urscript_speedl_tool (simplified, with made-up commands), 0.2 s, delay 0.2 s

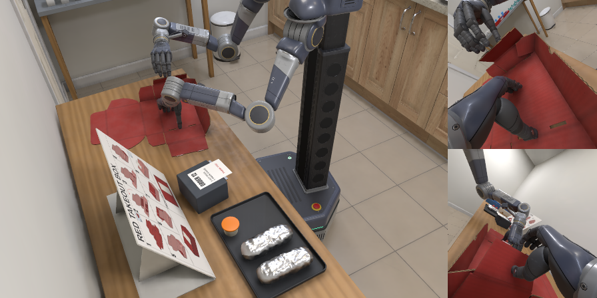R -267 791 1312, 7 79 -61, 10 -61 -78, 53, tips 15 13 124, 21 80 125, 4 81 126, -12 81 122, -27 83 109. L -244 901 1180, -3 100 3, 37 4 -93, 96, tips 15 10 122, 21 -104 125, 4 -107 126, -12 -107 122, -28 -104 103. Base. Camera 916, -4 67 74, 100 6 0

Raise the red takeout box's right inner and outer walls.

right: speedl(in_tool([-0.008, -0.046, -0.058, 0.00, 0.00, 0.00]), a=5)
right: rq_move(114)
right: set_thumb([0.000, 0.000, 0.000])
right: set_index([0.000, 0.000, 0.000])
right: set_middle([0.000, 0.000, 0.000])
right: set_ring([0.000, 0.000, 0.000])
right: set_little([0.000, 0.000, 0.000])
left: speedl(in_tool([0.000, 0.000, 0.000, 0.00, 0.00, 0.00]), a=5)
left: rq_move(30)
left: set_thumb([0.000, 0.000, 0.000])
left: set_index([0.000, 0.000, 0.000])
left: set_middle([0.000, 0.000, 0.000])
left: set_ring([0.000, 0.000, 0.000])
left: set_little([0.000, 0.000, 0.000])
set_base([0.000, 0.000, 0.00])
